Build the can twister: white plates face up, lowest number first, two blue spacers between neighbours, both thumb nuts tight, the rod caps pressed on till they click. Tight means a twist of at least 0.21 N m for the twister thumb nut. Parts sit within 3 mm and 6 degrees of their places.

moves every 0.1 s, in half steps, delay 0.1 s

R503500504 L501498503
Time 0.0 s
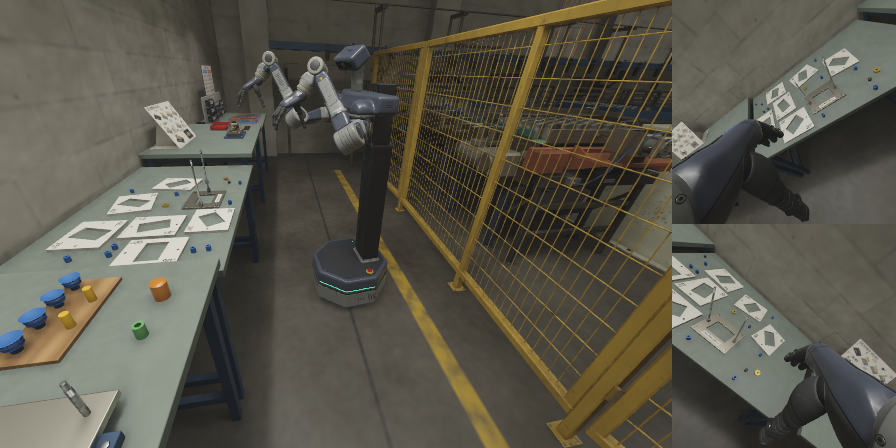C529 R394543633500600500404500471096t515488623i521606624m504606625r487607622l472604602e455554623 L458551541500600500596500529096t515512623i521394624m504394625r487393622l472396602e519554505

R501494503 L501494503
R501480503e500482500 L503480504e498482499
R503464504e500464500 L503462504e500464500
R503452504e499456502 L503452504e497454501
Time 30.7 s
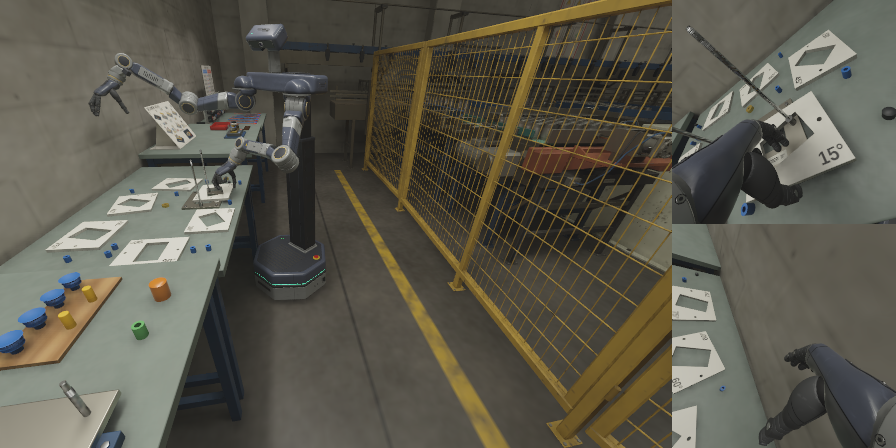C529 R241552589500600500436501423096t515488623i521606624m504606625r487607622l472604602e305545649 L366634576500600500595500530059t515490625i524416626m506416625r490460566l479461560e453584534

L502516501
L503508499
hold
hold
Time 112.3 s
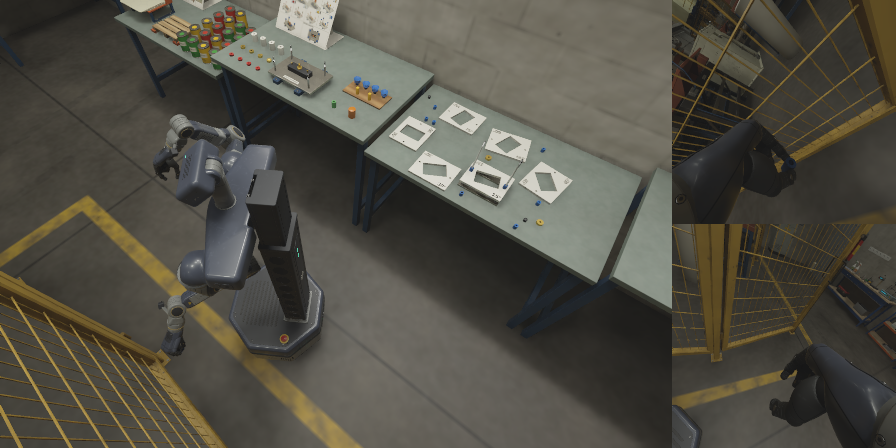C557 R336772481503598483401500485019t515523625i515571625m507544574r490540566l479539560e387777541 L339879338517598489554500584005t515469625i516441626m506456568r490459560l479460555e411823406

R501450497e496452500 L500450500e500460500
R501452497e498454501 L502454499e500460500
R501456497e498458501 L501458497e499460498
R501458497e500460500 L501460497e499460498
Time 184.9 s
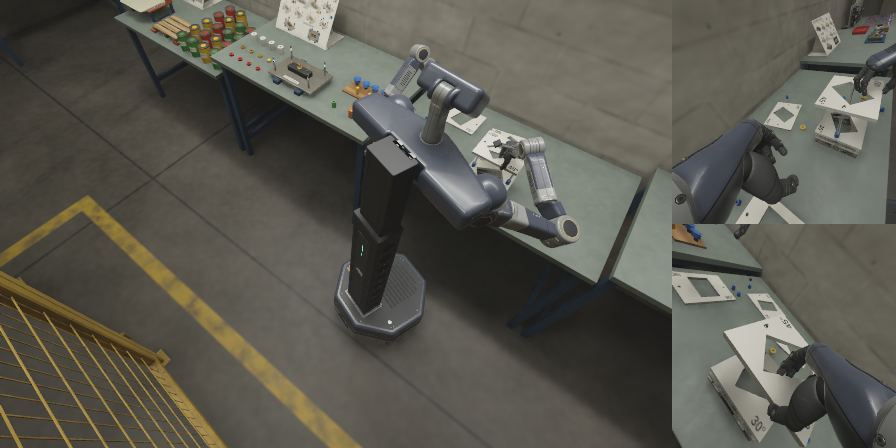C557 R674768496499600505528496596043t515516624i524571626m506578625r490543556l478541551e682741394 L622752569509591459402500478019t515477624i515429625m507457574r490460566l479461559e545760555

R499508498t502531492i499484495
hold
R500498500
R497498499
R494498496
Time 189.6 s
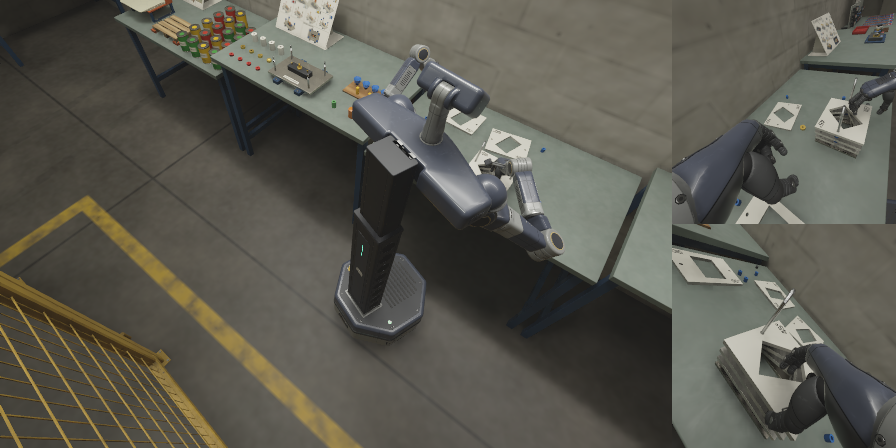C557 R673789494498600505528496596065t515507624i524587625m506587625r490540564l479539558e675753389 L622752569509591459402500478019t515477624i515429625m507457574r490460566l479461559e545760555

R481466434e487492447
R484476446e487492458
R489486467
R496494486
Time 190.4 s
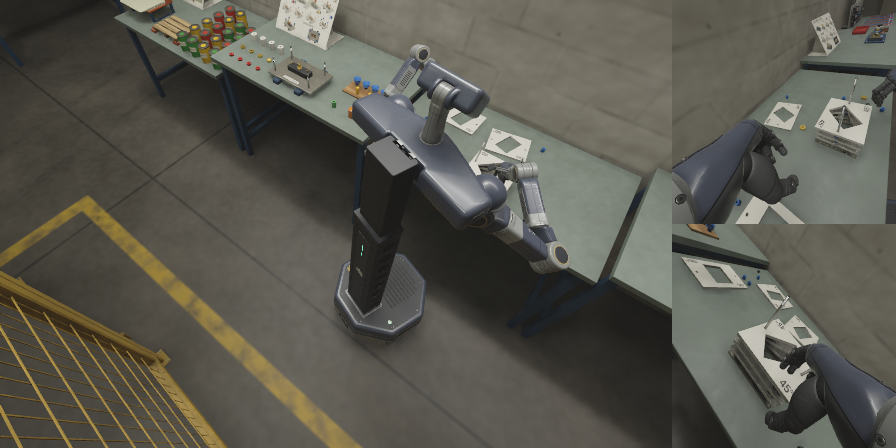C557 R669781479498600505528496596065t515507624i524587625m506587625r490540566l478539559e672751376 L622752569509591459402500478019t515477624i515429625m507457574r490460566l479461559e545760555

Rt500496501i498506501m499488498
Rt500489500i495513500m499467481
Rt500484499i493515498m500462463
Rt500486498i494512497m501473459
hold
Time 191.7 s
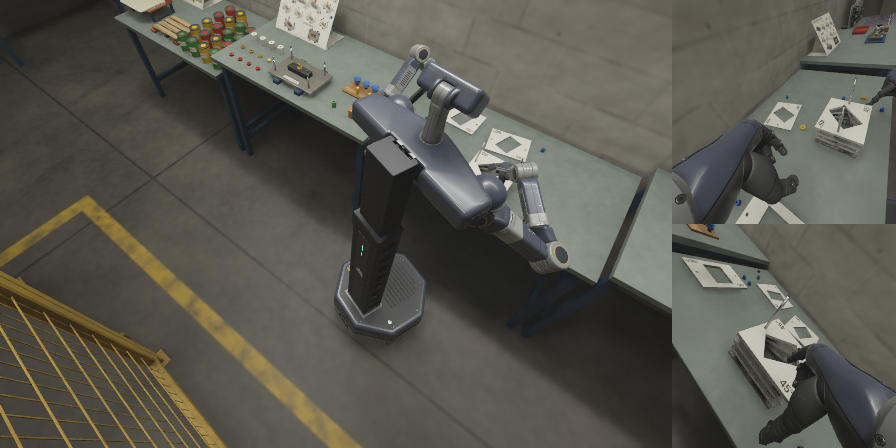C557 R669781479498600505528496596070t515489623i515605623m506543574r490540566l478539559e672751376 L622752570510591459403500478019t515477624i515429625m507457574r490460566l479461559e545760555

R548522451505514515500t500516501i500483501 L498542547500484500500
R564526438507520519500t500514500i500487500 L498554563500480500500
R577534427507526525500t500514500i500487500e447520443 L495566575500474500500
R584542419509528529500t500513500i500487500e445522453 L495574584502470499500
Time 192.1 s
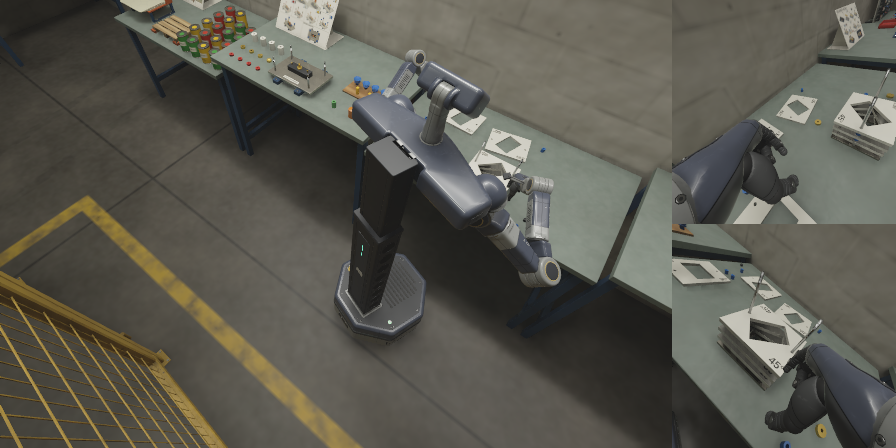C557 R681786468486599510541496591039t515509624i515583625m506543574r490540566l478539559e664755366 L622763582515590460407500464019t515477624i515429625m507457574r490460566l479461559e544763553

R584550419510526526500t500511500i500489500e447526467 L494578588502468499500
R578558425510524522500t500508500i500495500e457528482 L495580590502468499500
R560564439510520517500t500501500i500497500e466528494 L497580589503470501500
R542564457509516514500t500502500 L496580588503470501500
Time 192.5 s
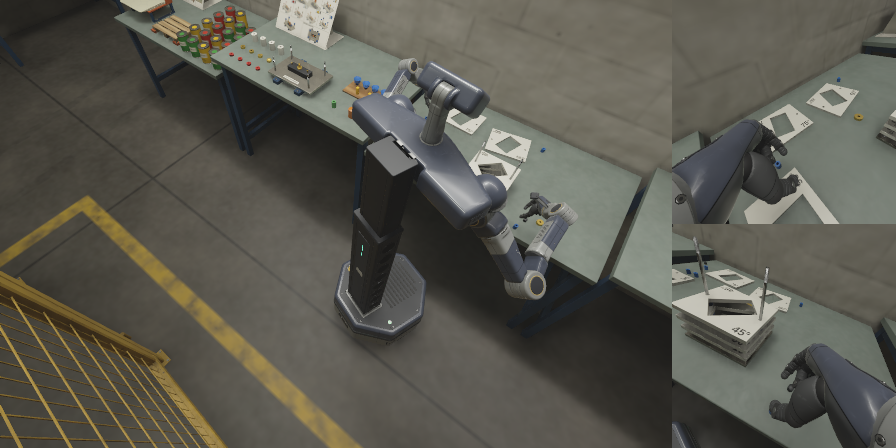C557 R698798451471593522559499581020t515522624i515572625m506543574r490540566l478539559e652761358 L621781602524590464417500444019t515477624i515429625m507457574r490460566l479461559e544766550

R522556477503510507500t501505499i501493499r500500499 L496578588502470499500
R507542490t500502500i500499500r500501500 L497576585502470499500
R501522497t501506499i501494499r500500499 L496568572502474499500
R499506498500500500500t500498501i500503501r500500501 L496562554503480501500
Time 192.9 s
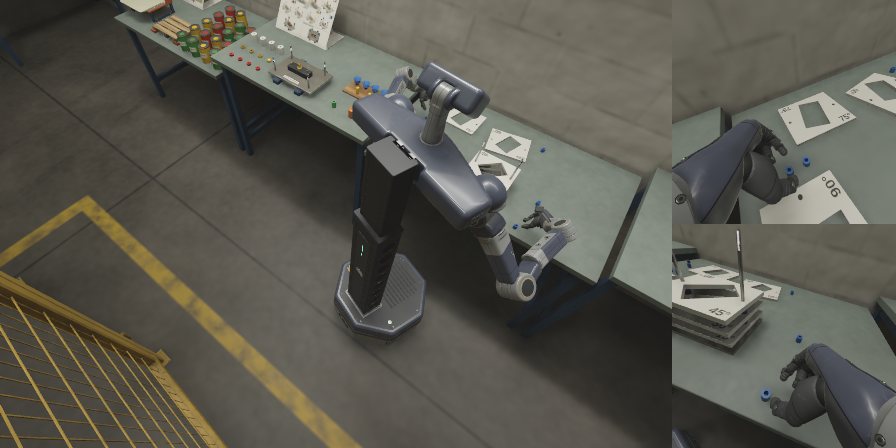C557 R703809447467591527563500577016t515525624i515568625m506543574r490540566l478539559e648766359 L621798621531590470431499427019t515477624i515429625m507457574r490460566l479461559e549766551

L498548529503488501500
L501534511e504498498
Rt500499500i499501500 L501518502
L498506501
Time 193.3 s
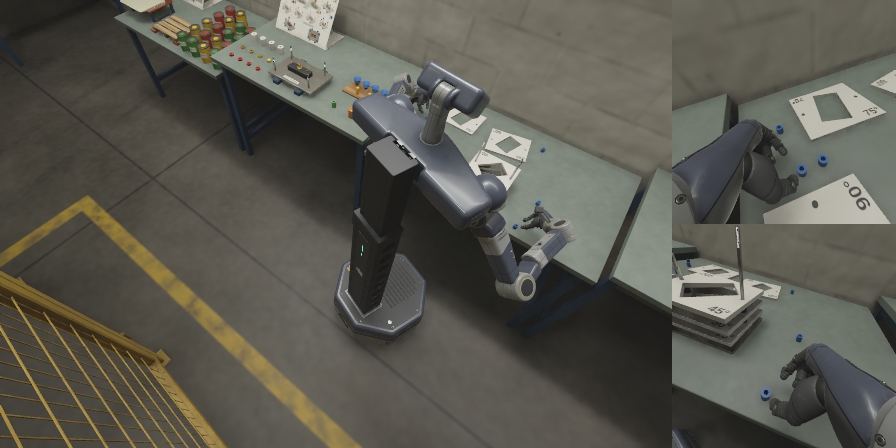C557 R703809447467591527563500577018t515523625i516570626m506543574r490540566l478539559e647767359 L621809627532591473437499423019t515477624i515429625m507457574r490460566l479461559e552765552

hold
hold
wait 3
L500498496
hold
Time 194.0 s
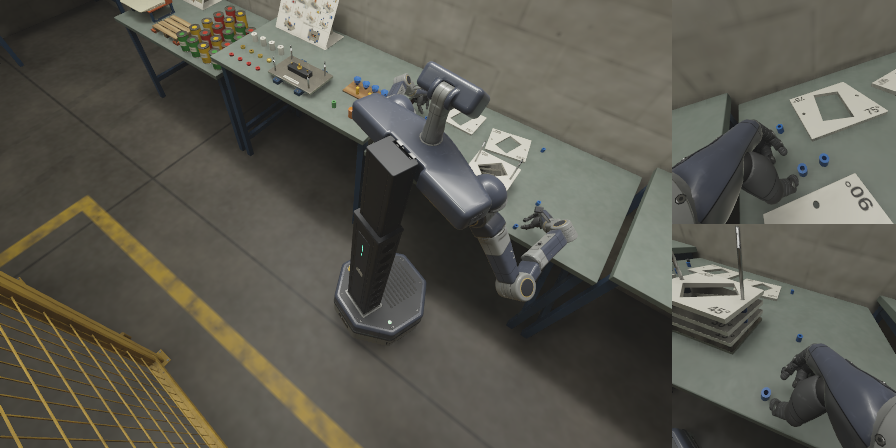C557 R703809447467591527563500577018t515523624i515570626m506543574r490540566l478539559e647767359 L621809627532591473437500423019t515477624i515429625m507457574r490460566l479461559e552765552

hold
hold
R493514503 L504512494
R488528508 L508526490499500498500
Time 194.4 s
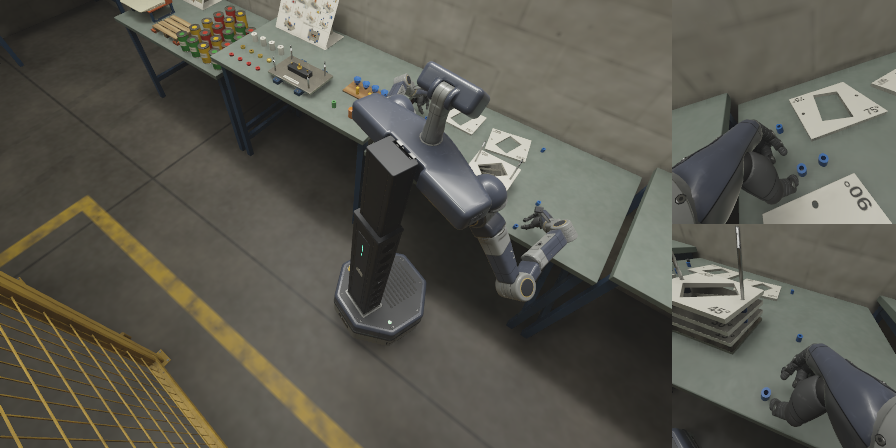C557 R703809447467591527563500577018t515523624i515570626m506543574r490540566l478539559e647767359 L621809627532591473437500423019t515477624i515429625m507457574r490460566l479461559e552765552

R486536509 L512536488
R485536507 L514536487
R487532506 L512530488502498499500
R490524507e498504505 L507524490
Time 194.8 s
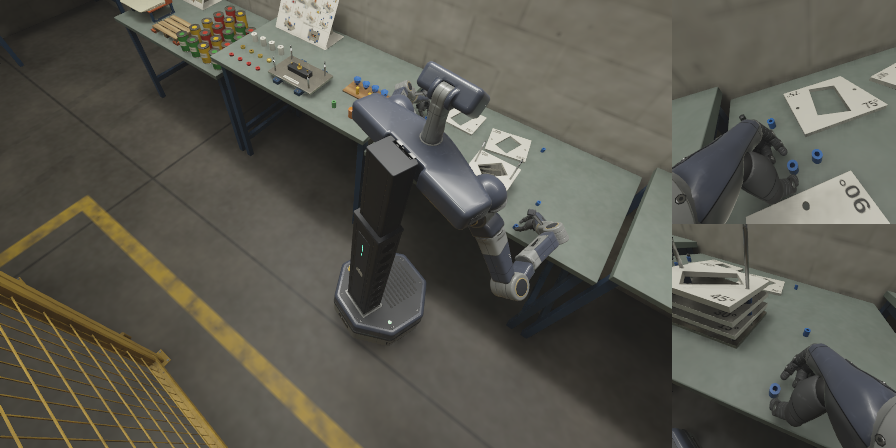C557 R700818450467591527563500577018t515523624i515570626m506543574r490540566l478539559e645770361 L624817625533590473437500423019t515477624i515429625m507457574r490460566l479461559e554767551

R493514503 L504514494
hold
R497502499 L501500497
hold
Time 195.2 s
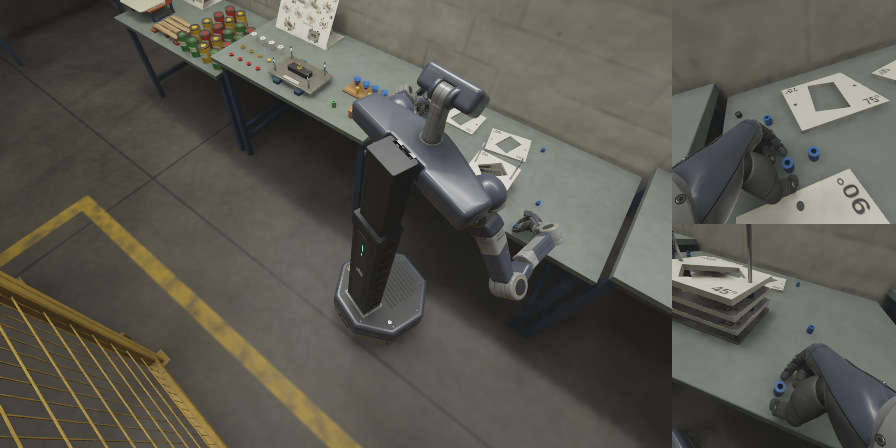C557 R699820451467591527563500577018t515523624i515570626m506543574r490540566l478539559e644771362 L625820624533591474437500422019t515477624i515429625m507457574r490460566l479461559e555769549

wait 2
Rt500506500i500494500 Lt500497500i500504500
hold
Rt500505500i500494500 Li500504500
Rt500505500i501493500 Lt500497500i500504500
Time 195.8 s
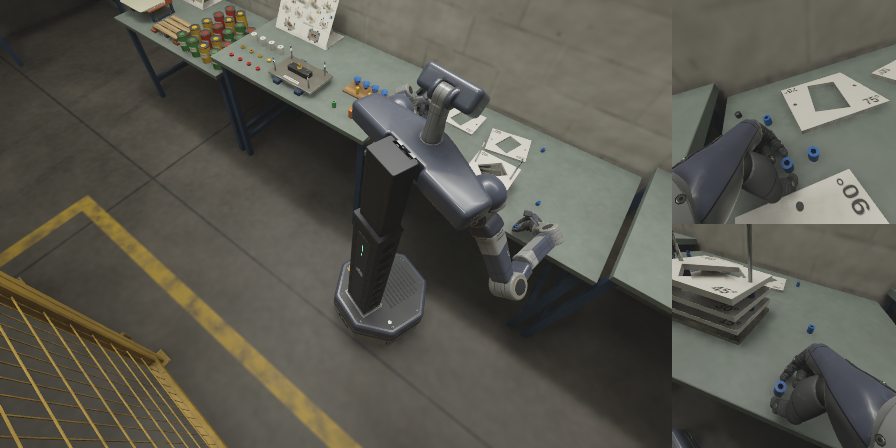C557 R699820451467591527563500577012t515528625i515566626m506543574r490540566l478539559e644771362 L625820624533591474437500422016t516475624i515432625m507457574r490460566l479461559e555769549

Ri501494500 Li500504500
Rt500505500i501493500 Li500504500
Rt500502499i500497499 Lt499497500i500504500
Rt500506498i500493497m500500499r500500498l501500499 Li500504500
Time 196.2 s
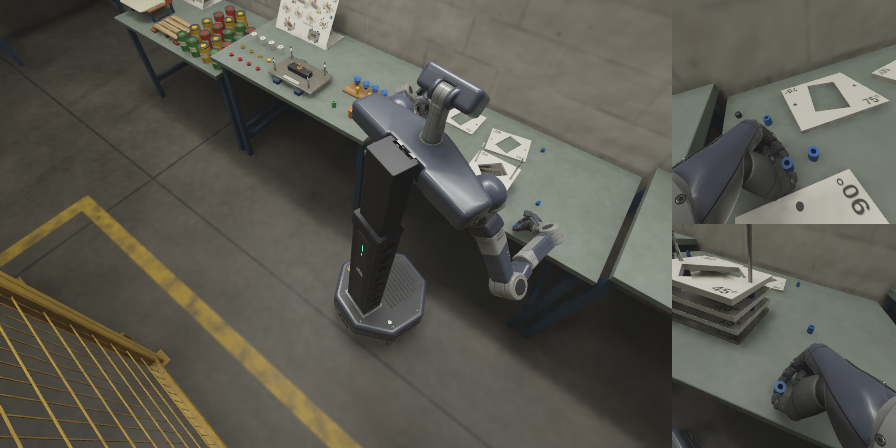C557 R699820451467591527563500577005t515531625i516560626m506543574r490540566l478539559e644771362 L625820624533591474437500422011t516472624i515437625m507457574r490460566l479461559e555769549

Rt501510497i502489496m500500497r500500497l501500497 Lt499497500i500504500
Rt501511497i502490497r500500497 Lt500497500i500504500
Rm500500497r500500497l501500497 Lt500499501i500501500
Rm500500497r500500497 Lt501497500i501504499r500500499
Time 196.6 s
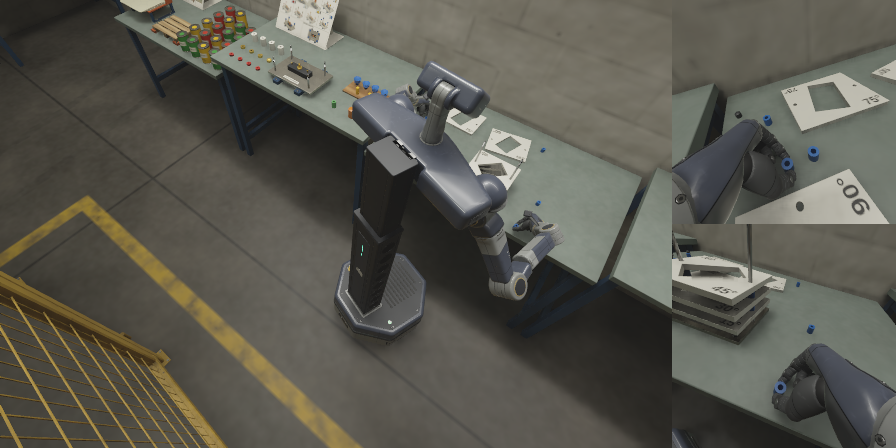C557 R699820451467591527563500577004t515532624i516559625m506543571r490540564l479539557e644771362 L625820624533591474437500422007t515470624i516440626m507457574r490460566l479461559e555769549

Rm500500497r500500497l501501498 Lt501493498i501508497m500500497r500500497l500499498
Rm500500497r500500497l500500498 Lt501491497i502510497l501500497
R499490498 L499488498t501489497i502510497m500500497r500500497l501500497
R499472498m500500497r500501497l500501498 L499470498m500500497r500500497l501499498
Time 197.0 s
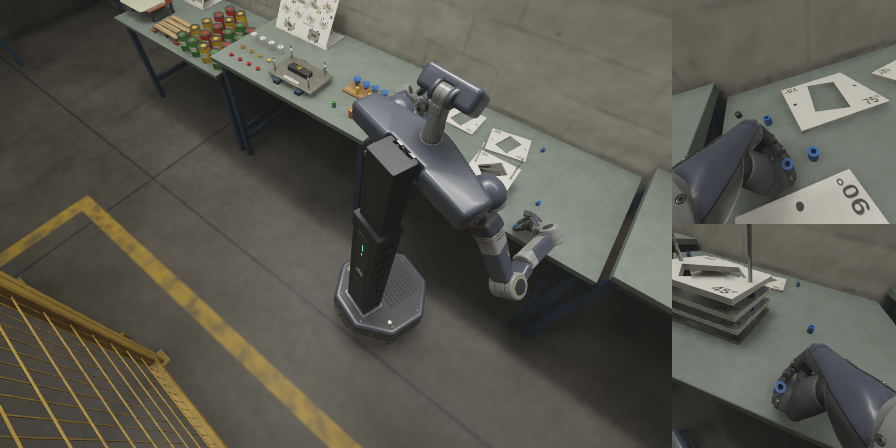C557 R699820451467591527563500577004t515532624i516559626m506543568r490540561l480539554e644771362 L625820624533591474437500422005t515469624i516442625m507457572r490460564l479461558e555769549

R500456500 L500454496i501510497m500500497r500500497l501500498
R499446503t502510497m500500497 L501446488500502500500m500500497r500500497l500500498
R497440512m500501498r500501498l500501499 L508444470500504500500
R496434526e535472499 L518448448500506500500m500500497r500499497l500500498
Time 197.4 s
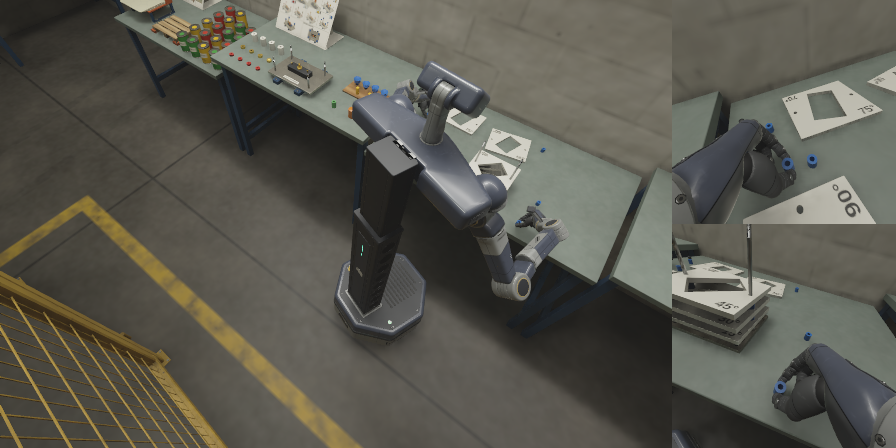C557 R699814451467591527563500577004t515532624i516559626m506544565r490541558l479540552e646769360 L625813623533591474437501422005t515469624i516442626m507457568r490460561l479460555e553769549

R497426541e549466506 L527448426500508500500
R495416557m500501499r499502499l500501499e559464519 L535444409500510500500m500500497r500499498l500499498e485522478
R494412569e567460531 L537444399498512501500e489518481
R495410575e570454543 L538444397497512499500m500499498r500499498l500499499e499514483
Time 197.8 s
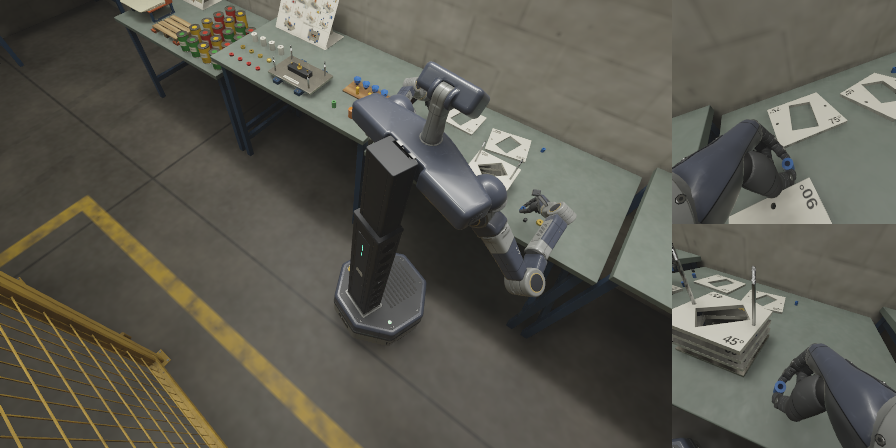C557 R698796460467591527563500577004t516532624i516559626m506545563r490542556l478541551e656762362 L631800608532591473433501426005t515469624i516442626m507456565r490459558l479460552e549773544

R494410578e570450551 L538444397497512499500e504512485
R493412580e566448558 L538442397498512501500e509506491
R493414580e561446565 L538444397498512501500r500499499l500499499e513502499
R492416578e554444570 L539442398500510500500e518498505
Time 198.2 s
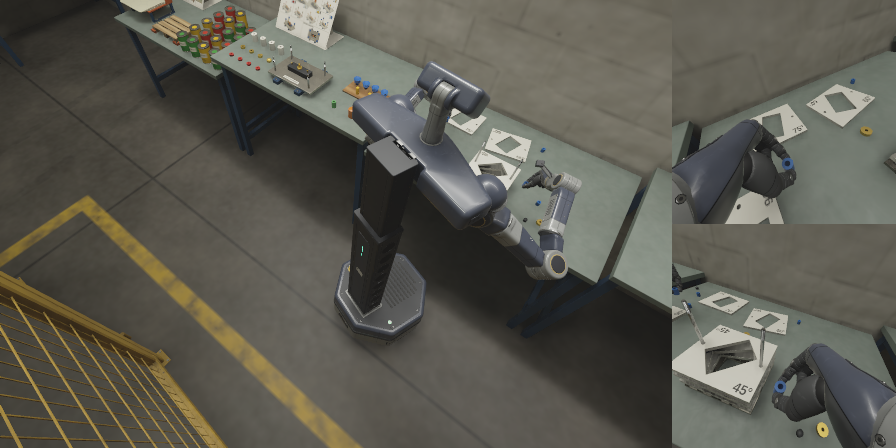C557 R697779475467591526563500578005t516532624i516559626m506545563r490543556l478542550e671750372 L639789588529591470428500431005t515469624i516442626m507455563r490458556l478459551e550776541

R494422573e544446568 L538442397500510500500e525494511
R494432564 L538442397500512500500e529488515
R495460546 L538442397497512499500e536482521
R496498526 L538442397497512499500
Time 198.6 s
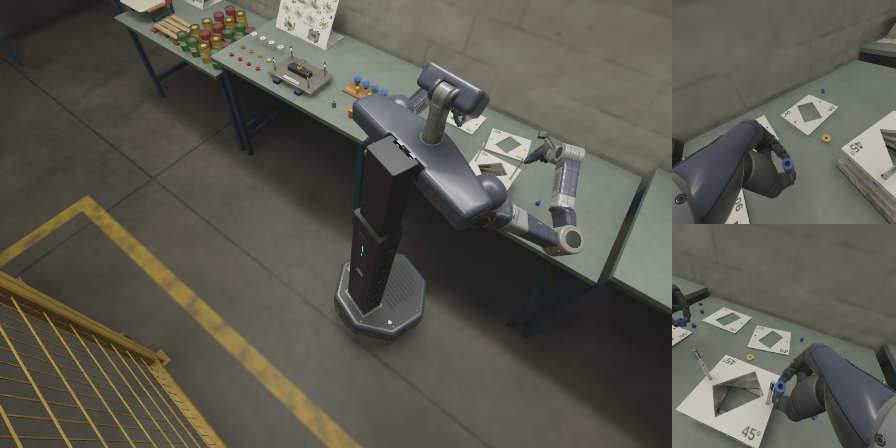C557 R696761492467591526563500578005t516532624i516559626m506545563r490543556l478542550e681738387 L647777565527591468423500437005t515469624i516442626m507455563r490457556l478458550e554775542

R498516510 L538444397500512500500
L539444398500510500500
L535448404500510500500
R499500498 L530456416500510500500e557464518
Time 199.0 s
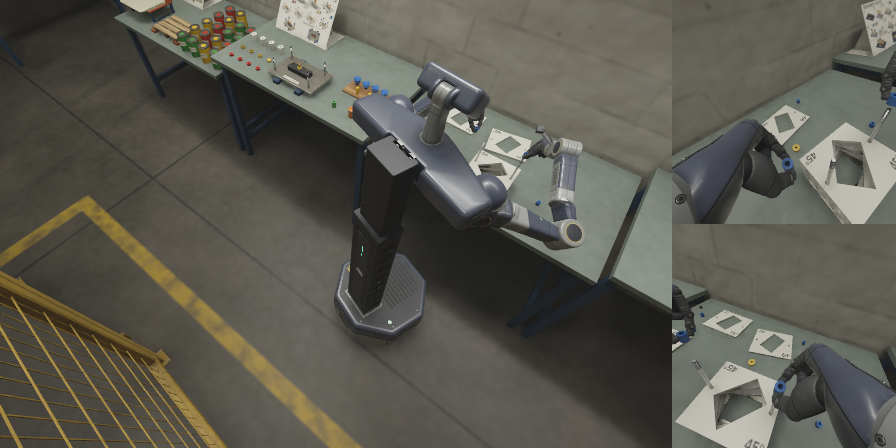C557 R696760498467591527563500578005t516532624i516559626m506545563r490543556l478542550e682738390 L657763540524591465417500444005t515469624i516442626m507455563r490457556l478458550e565770547

L521476440497508499500e537476509
L511504466
L502518486
L500512496
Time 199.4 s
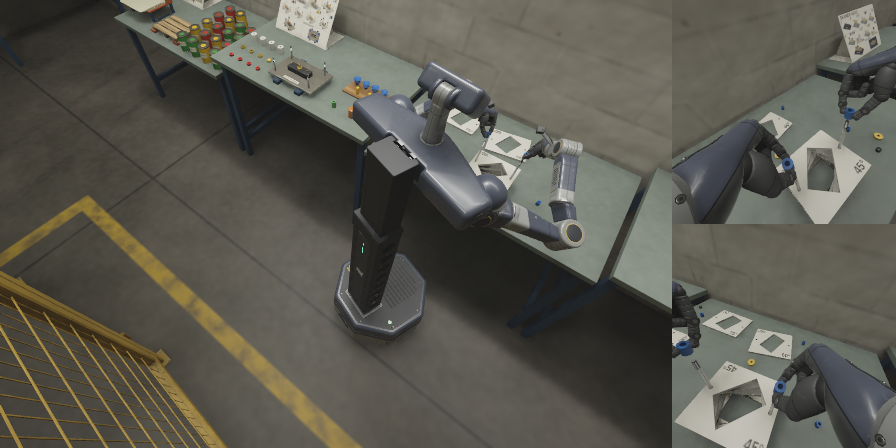C557 R696760498467591527563500578005t516532624i516559626m506545563r490543556l478542550e682738390 L662758526522591464414500449005t515469624i516442626m507455563r490457556l478458550e574766549

L497504499
L497502499
hold
hold
